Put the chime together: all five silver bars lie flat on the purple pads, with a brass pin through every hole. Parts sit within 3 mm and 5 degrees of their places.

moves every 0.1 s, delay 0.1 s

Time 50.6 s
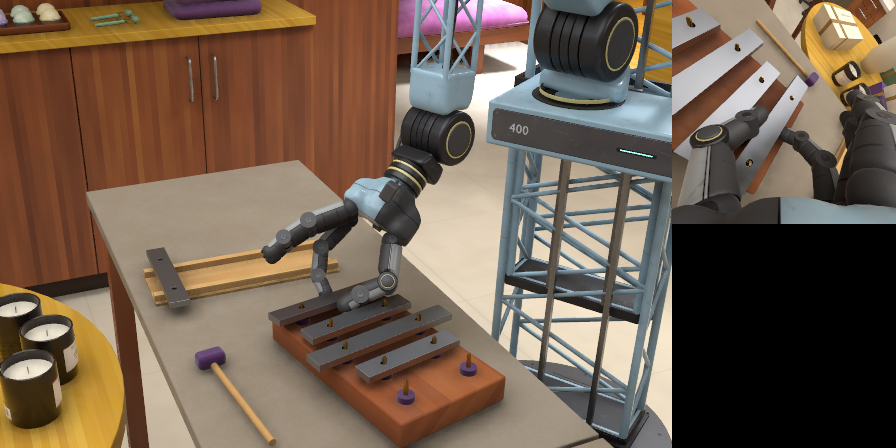C524 R497646519443563447418458539101t500466675i530590678m500590678r470503673e548488571

hold
Rt500499501r500511506
Rt500498501r500516506
Rt500498501r500516506
Rr500510503
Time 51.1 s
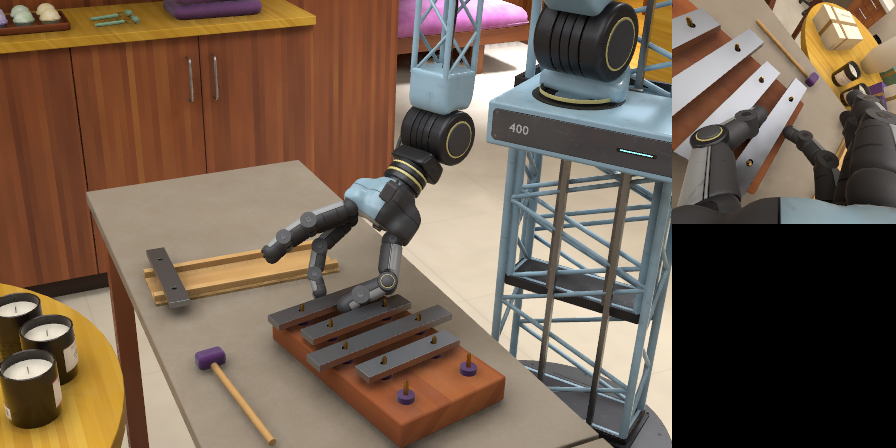C524 R497646519443563447418458539102t500465676i530590678m500590678r470513678e548487571

Rr500498500
Rt500501499r500494498
Rr500493498
hold
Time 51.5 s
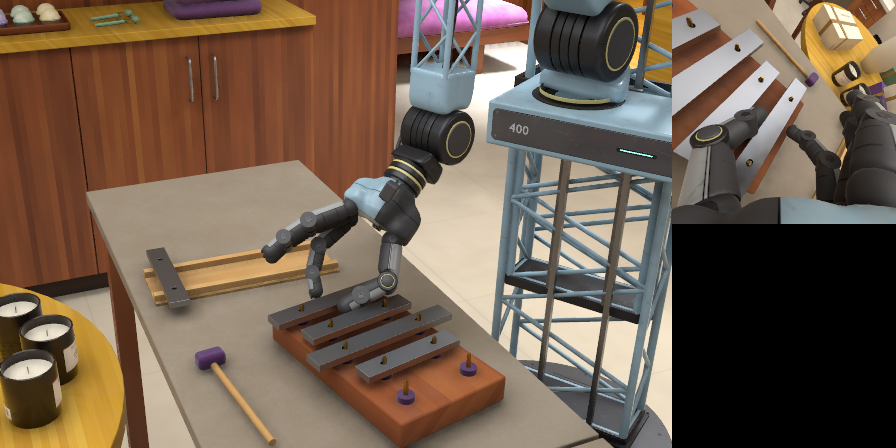C524 R497646519443563447418459539102t500465676i530590678m500590678r470514679e548487571

hold
R500491499t500502500
R499482499499499500500t500503500
R492474504499495500500t500502500
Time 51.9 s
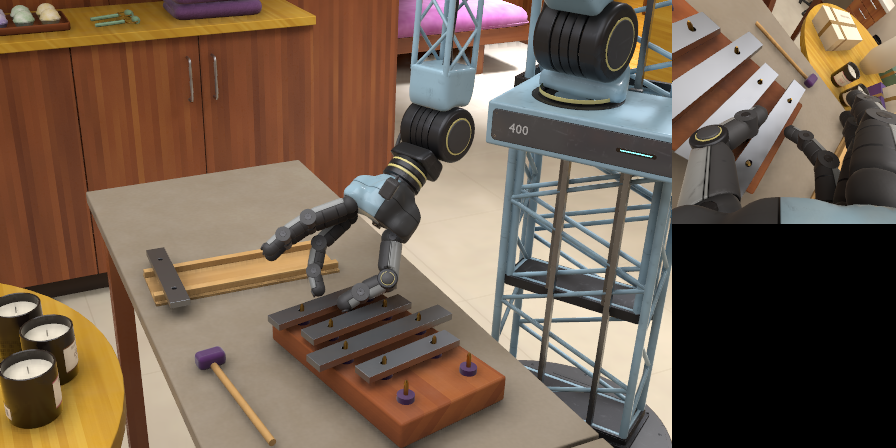C524 R496643518443563447418459539101t500466676i530590678m500590678r470512678e549486572

R483472510500491501500t500499500
R476478514500488501500r500501500
R473487515499487501500
R471493515499487501500
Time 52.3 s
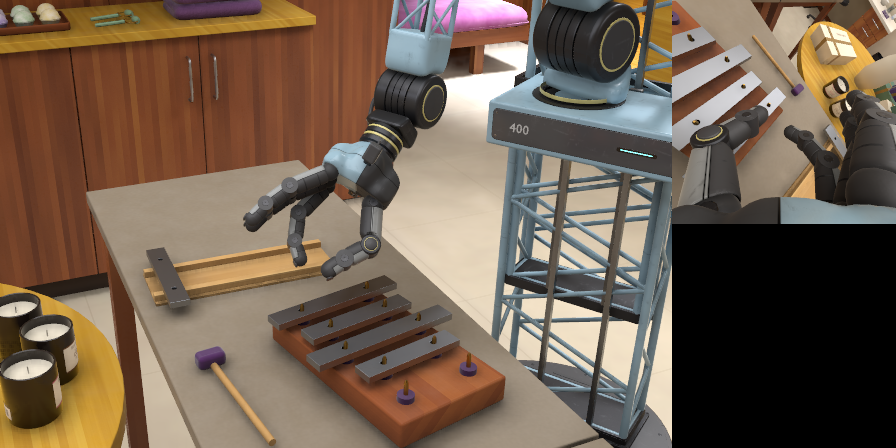C524 R489633522450562439414458528101t500466676i530590678m500590678r470512678e550479585

R472496516500486501500
R473497516499485501500
R473500516499484501500
R473501515499484501500
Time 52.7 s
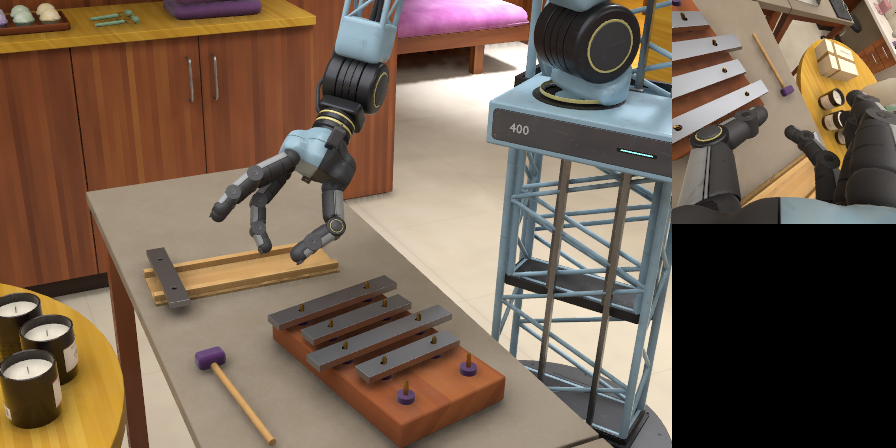C524 R478632529463561430411456510101t500465676i530590678m500590678r470512678e540481599

R473501515499484501500
R473502514499484501500
R472503514499483501500
R472504515499483501500
